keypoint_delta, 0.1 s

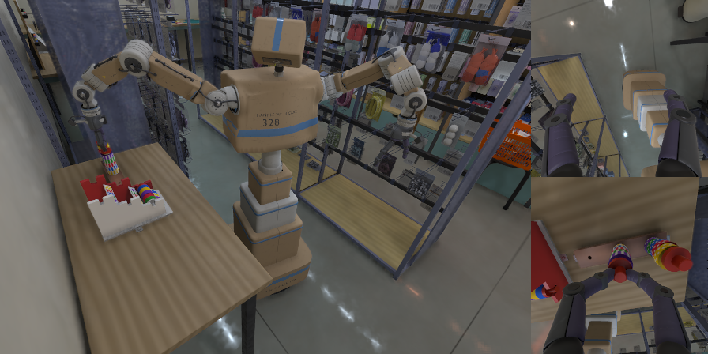R -651 606 977, 0 100 0, -40 0 92, 12, tips 0 -13 145, 0 15 146. L 508 538 860, 0 100 0, -91 0 -42, 126, tips 0 75 146, 0 -74 147. Base. Camera 772, 3 60 80, 100 -5 0

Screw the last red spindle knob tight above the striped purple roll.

R501504501484500509513500491t500521490i500470484 L500500500 B500500500
